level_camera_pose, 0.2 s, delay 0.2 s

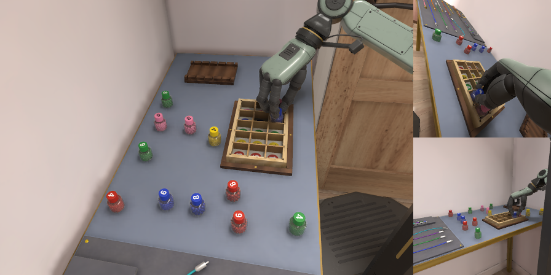R 140 515 602, -12 99 -9, -86 -14 -49, 12, tips 19 39 149, 31 71 151, 8 70 149, -13 51 68. Base. Camera 574, -6 71 70, 100 8 0
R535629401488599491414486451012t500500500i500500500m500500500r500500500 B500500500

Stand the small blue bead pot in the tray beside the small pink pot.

R535629401488599491414485451000t502513497i498491497m501496498r500499500
